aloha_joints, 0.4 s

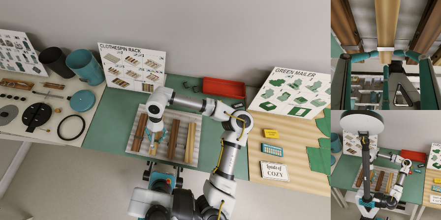R joints 118 15 -88 100 -52 94 26, 351 87 903, -44 1 -90, -43 -88 20, 48, tips 0 -30 200, 27 16 200, -26 15 200. Torso joints 151. Base. Camera 282 7 1633, 35 7 -93, 18 -98 0
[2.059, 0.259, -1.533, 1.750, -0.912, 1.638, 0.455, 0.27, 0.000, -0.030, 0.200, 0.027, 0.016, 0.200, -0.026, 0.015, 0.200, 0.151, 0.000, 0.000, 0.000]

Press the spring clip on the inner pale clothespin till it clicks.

[2.181, 0.241, -1.530, 1.888, -1.056, 1.570, 0.606, 0.20, 0.000, -0.025, 0.200, 0.020, 0.011, 0.200, -0.021, 0.012, 0.200, 0.151, 0.000, 0.000, 0.000]
